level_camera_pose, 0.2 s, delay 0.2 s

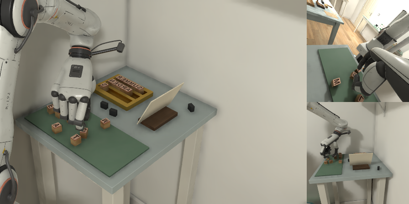R -164 718 939, 0 100 -7, -7 -7 -100, 11, tips 24 44 155, 25 90 157, 9 61 105, -14 57 94, -30 55 84. Camera 769, 3 55 83, 100 -6 0
R459680485500600493493493400011t500500500i500500500m500500500r500500500l500500500

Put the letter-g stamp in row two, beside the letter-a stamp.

R459680485500600493493493401011
